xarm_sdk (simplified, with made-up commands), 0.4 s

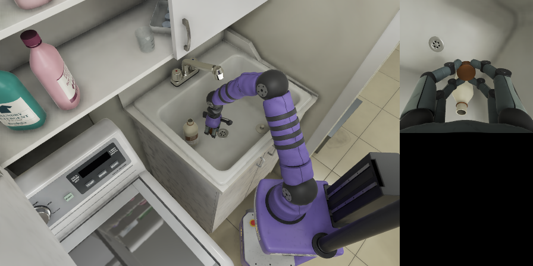R 355 -381 218, 0 0 -100, 34 94 0, 15, tips 19 -15 146, 18 15 146, -18 9 145, -18 -10 145. Camera 397 338 1353, 2 -53 -85, -100 -4 0
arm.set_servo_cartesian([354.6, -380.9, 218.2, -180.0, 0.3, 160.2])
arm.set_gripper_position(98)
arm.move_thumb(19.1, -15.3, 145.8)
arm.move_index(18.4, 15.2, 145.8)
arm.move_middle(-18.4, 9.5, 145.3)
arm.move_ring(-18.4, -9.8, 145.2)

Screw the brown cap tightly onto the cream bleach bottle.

arm.set_servo_cartesian([404.6, -404.4, 256.2, -179.9, 0.3, 176.3])
arm.set_gripper_position(1)
arm.move_thumb(18.1, -5.3, 141.8)
arm.move_index(18.4, -0.8, 139.8)
arm.move_middle(-18.4, -3.5, 140.3)
arm.move_ring(-17.4, 3.1, 139.3)
